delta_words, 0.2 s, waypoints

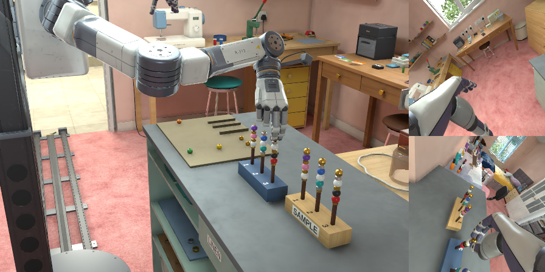R 179 414 1051, 0 100 0, 5 0 -100, 7, tips 15 35 124, 23 57 125, 6 58 125, -10 42 56, -22 41 51. L -163 206 1893, 0 100 0, -79 0 -61, 96, tips 15 12 123, 21 -106 124, 4 -106 125, -13 -107 122, -28 -104 102. Base. Camera 591, 0 37 93, 100 0 0

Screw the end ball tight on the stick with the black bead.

R left 1 ccw 15 open 4t500497500i500503500m500503500r500499501l501500500 L left 1 tipaway 0 B500500500
